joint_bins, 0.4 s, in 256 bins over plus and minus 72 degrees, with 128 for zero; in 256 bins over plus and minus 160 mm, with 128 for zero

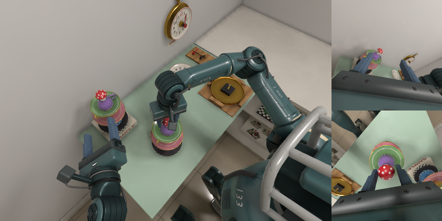R joints 113 14 -88 86 -68 98 -79, 431 -5 1006, 0 0 -100, 46 89 0, 51. L joints 118 74 -92 126 -115 36 76, 501 196 1143, 86 -49 -16, -35 -79 50, 78. Torso joints 265. Base. Camera 229 232 1608, 34 -38 -86, -73 -68 1

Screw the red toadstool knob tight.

122 128 136 128 122 134 46 84 128 128 128 128 128 128 128 180 128 128 128 128
